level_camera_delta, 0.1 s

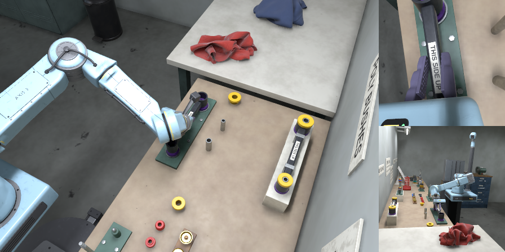R -24 780 605, 33 68 66, 89 1 -46, 20. Camera 843, -3 80 59, 100 4 0

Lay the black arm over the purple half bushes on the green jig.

R500511500500500500480
